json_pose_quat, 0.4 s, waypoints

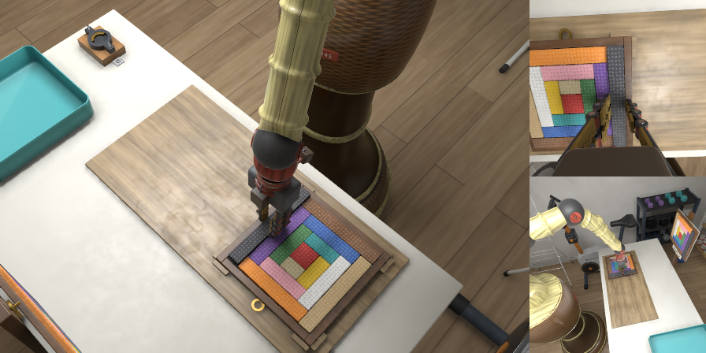R 613 54 52, 0 1 -100, -32 -95 0, 28. Base. Camera 1104 232 1093, -48 -19 -86, -42 90 3
{"arm": {"position": [0.613, 0.054, 0.052], "rotation": [0.002, -0.987, 0.161, 0.001], "gripper": 0.028}, "base": [0.000, 0.000, 0.000]}

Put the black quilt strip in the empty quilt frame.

{"arm": {"position": [0.617, 0.053, 0.050], "rotation": [0.003, -0.987, 0.161, 0.007], "gripper": 0.021}}
